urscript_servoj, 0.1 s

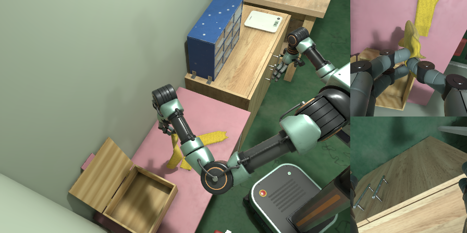R joints 12 -7 98 -7 -110 -91, 476 -199 130, 0 0 -100, 0 100 0, 126, tips 0 -75 146, 12 74 147, -12 74 147. L joints 14 64 97 64 -107 46, 442 525 300, 0 2 -100, -77 -64 -1, 0, tips 0 6 143, 12 -6 145, -12 -6 145. Torso joints 840. Base. Camera -74 718 1246, 50 -22 -84, -54 -83 -11
servoj([0.2158, -0.1216, 1.7041, -0.1253, -1.9192, -1.5885]) # right
rq_move(0) # right
set_thumb([0.000, -0.075, 0.146]) # right
set_index([0.012, 0.074, 0.147]) # right
set_middle([-0.012, 0.074, 0.147]) # right
servoj([0.2357, 1.1100, 1.6912, 1.1139, -1.8592, 0.8008]) # left
rq_move(255) # left
set_thumb([0.000, 0.006, 0.143]) # left
set_index([0.012, -0.006, 0.145]) # left
set_middle([-0.012, -0.006, 0.145]) # left
set_torso([0.840])
set_base([0.000, 0.000, 0.0000])

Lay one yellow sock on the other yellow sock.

servoj([0.2176, -0.1213, 1.7006, -0.1257, -1.9178, -1.5883]) # right
servoj([0.1427, 1.2037, 1.7273, 1.2230, -1.7916, 0.8778]) # left
set_thumb([0.000, 0.001, 0.141]) # left
set_index([0.012, -0.001, 0.143]) # left
set_middle([-0.012, -0.001, 0.143]) # left
set_base([0.000, 0.000, -0.0003])
